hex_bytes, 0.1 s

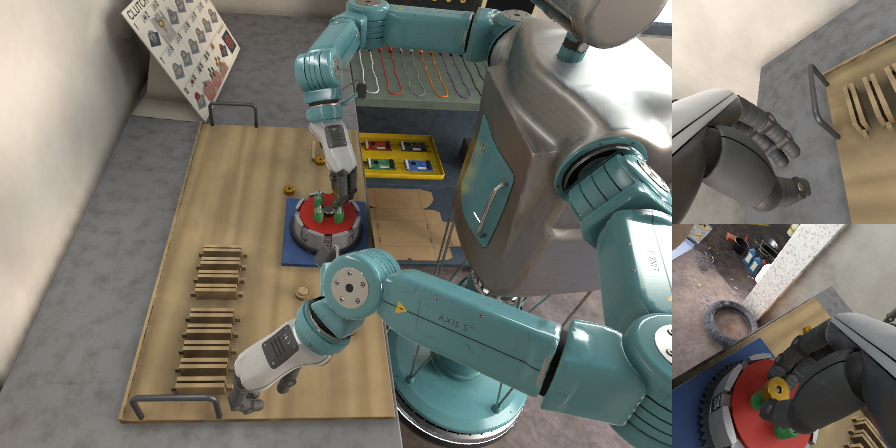R 52 590 659, 2 100 2, 30 1 -95, 17, tips 14 31 125, 24 64 126, 6 63 125. L -40 581 257, 0 100 0, 89 0 45, 21, tips 15 -29 125, 23 -64 126, 7 -65 126. Base. Camera 1552, 6 72 69, 100 -8 0

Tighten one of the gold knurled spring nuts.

8007F97FD7FC7FEA10FA1800800800800800800800800800800800800800800800C75800800800800800800800800800800800800
